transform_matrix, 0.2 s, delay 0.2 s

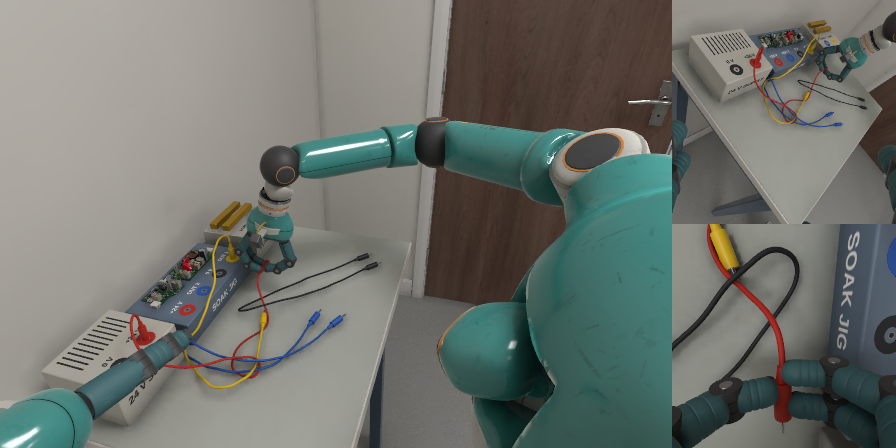R 563 -290 54, 24 6 -97, 96 9 25, 2, tips 0 -12 129, 12 7 130, -12 9 131. L 460 172 279, 32 -74 -59, -65 -63 43, 126, tips 0 75 145, 12 -74 147, -12 -74 147. Base. Camera 202 327 574, 27 -82 -51, -96 -29 -3
right matrix: -0.102 0.964 0.244 0.563 0.994 0.089 0.062 -0.290 0.038 0.249 -0.968 0.054; gripper: 0.002; thumb: 0.000 -0.012 0.129; index: 0.012 0.007 0.130; middle: -0.012 0.009 0.131
left matrix: 0.689 -0.651 0.320 0.460 -0.249 -0.626 -0.739 0.172 0.681 0.429 -0.593 0.279; gripper: 0.126; thumb: 0.000 0.075 0.145; index: 0.012 -0.074 0.147; middle: -0.012 -0.074 0.147
base: 0.000 0.000 0.000

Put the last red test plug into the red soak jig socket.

right matrix: 0.295 0.772 0.563 0.587 0.891 -0.435 0.130 -0.246 0.346 0.463 -0.816 0.079; gripper: 0.000; thumb: 0.000 0.010 0.112; index: 0.012 -0.011 0.117; middle: -0.012 -0.011 0.117
left matrix: 0.689 -0.651 0.320 0.460 -0.249 -0.627 -0.738 0.172 0.681 0.429 -0.593 0.279
